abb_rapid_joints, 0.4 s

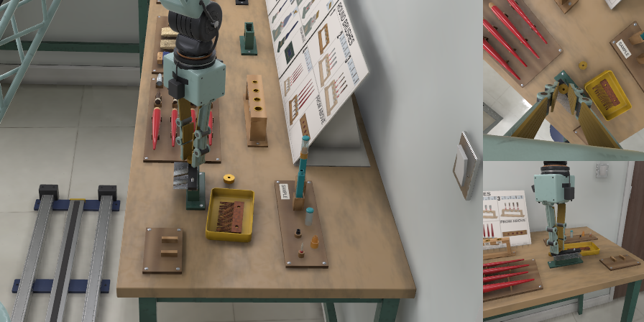R joints 37 39 108 0 33 -168, 617 -446 87, 0 0 -100, -76 -65 0, 26. Torso joints 109. Base. Camera -917 -413 1136, 82 -8 -57, -6 -100 5
MoveAbsJ [37.2,38.9,108.0,-0.1,33.2,-167.5], vmax, fine, tool0;
g_MoveTo 26.1;
Set_torso [108.6];
Set_base [0.0,0.0,0.0];

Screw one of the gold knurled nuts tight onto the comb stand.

MoveAbsJ [37.2,38.9,108.0,-0.1,33.3,-168.2], vmax, fine, tool0;
g_MoveTo 15.2;
Set_base [-0.1,0.0,0.0];
